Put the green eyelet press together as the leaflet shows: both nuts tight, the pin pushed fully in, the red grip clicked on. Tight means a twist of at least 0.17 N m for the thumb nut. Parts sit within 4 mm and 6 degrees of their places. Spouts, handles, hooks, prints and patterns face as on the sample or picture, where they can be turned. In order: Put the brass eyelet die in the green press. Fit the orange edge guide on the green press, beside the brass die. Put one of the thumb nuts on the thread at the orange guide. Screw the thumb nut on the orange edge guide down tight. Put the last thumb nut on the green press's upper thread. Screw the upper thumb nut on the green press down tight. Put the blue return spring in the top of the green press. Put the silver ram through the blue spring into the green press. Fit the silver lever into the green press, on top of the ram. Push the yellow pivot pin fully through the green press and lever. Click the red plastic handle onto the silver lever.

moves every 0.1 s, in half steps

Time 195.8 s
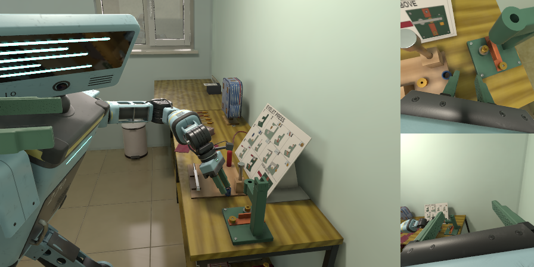C523 R456528324593506536536498407110e390595276 L522647461547586479460500408036e454598536

L498502554500536500500
L498502554500538500500
L498502554500538500500
L498502554500538500500
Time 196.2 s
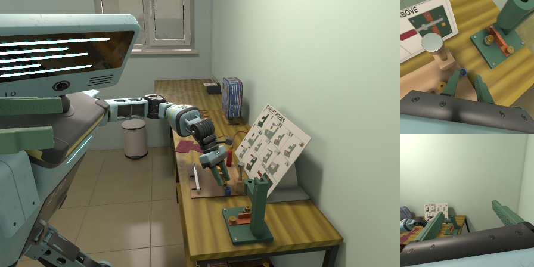C523 R456528324593506536536498407110e390595276 L522648473539586468437500423036e446596545

L498502554500538500500
L498502554500538500500
L497502555500538500500
L496502551500536500500
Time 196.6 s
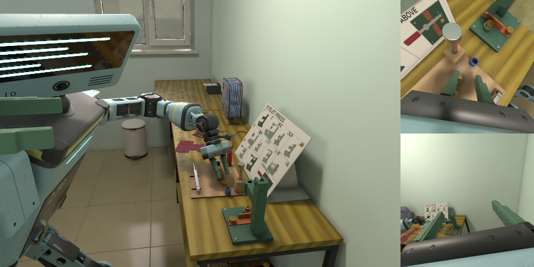C523 R456529324593506536536498407110e390595276 L521648485528586459418500443036e441596550

L498500544499532498500
L498500534500524500500
L498502524502514499500
L498502511502508499500
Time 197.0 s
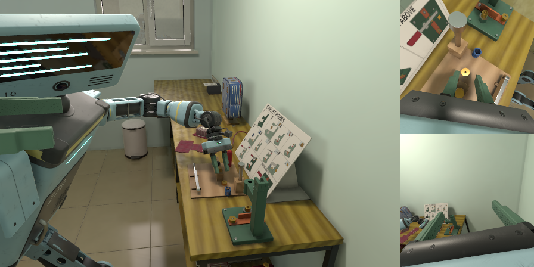C523 R456529324593506536536498407110e390595276 L521649492522586455410500456036e439597551

hold
hold
hold
L504512495
L507524490503498500500e511502492
